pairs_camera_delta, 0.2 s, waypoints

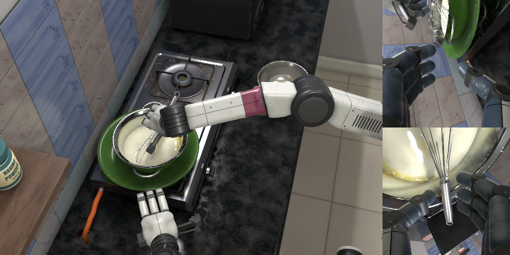R -84 -10 1411, -20 3 98, -85 -50 -16, 28, tips 0 -24 145, 23 22 147, 0 22 147, -23 22 147. L -97 189 1217, -24 -47 85, 15 85 51, 30, tips 0 25 145, 23 -23 147, 0 -23 146, -23 -22 146. Camera 1309, -4 -61 -79

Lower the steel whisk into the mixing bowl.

R: position x=+25 y=-2 z=-32 rotation rx=-0.2 ry=+0.1 rz=+0.0 grip=+32 thumb thumb_x=+0 thumb_y=-20 thumb_z=+0 index index_x=+0 index_y=+20 index_z=+0 middle middle_x=+0 middle_y=+20 middle_z=+0 ring ring_x=+0 ring_y=+20 ring_z=+0 | L: position x=+0 y=+0 z=+0 grip=+1 thumb thumb_x=+0 thumb_y=+0 thumb_z=+0 index index_x=+0 index_y=+0 index_z=+0 middle middle_x=+0 middle_y=+0 middle_z=+0 ring ring_x=+0 ring_y=+0 ring_z=+0
